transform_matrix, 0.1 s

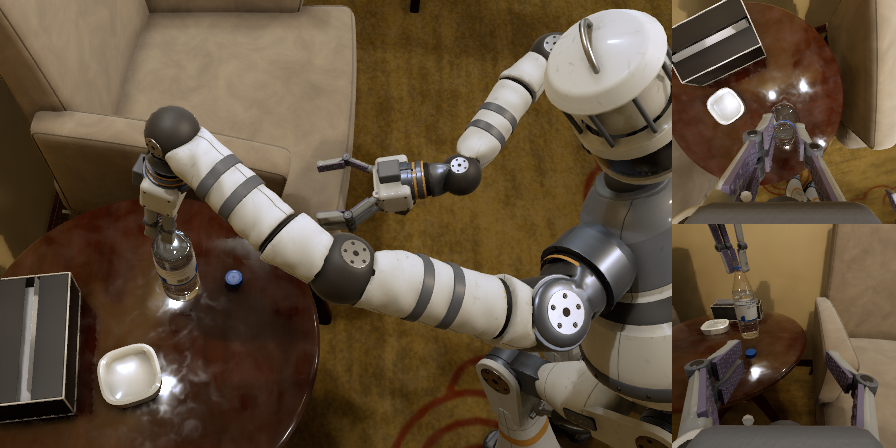R 489 231 706, 66 72 -22, 74 -68 0, 100. L 564 486 808, 17 10 -98, 49 -87 0, 25. Camera -56 773 1831, 37 -39 -85, -70 -72 3
right matrix: 0.147 0.738 0.659 0.489 0.160 -0.675 0.720 0.231 0.976 -0.001 -0.217 0.706; gripper: 0.100
left matrix: 0.857 0.485 0.173 0.564 0.475 -0.874 0.101 0.486 0.200 -0.004 -0.980 0.808; gripper: 0.025

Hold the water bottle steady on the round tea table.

right matrix: 0.147 0.738 0.659 0.488 0.160 -0.675 0.720 0.231 0.976 -0.001 -0.217 0.706
left matrix: 0.855 0.485 0.180 0.556 0.476 -0.874 0.095 0.448 0.204 0.004 -0.979 0.818; gripper: 0.013
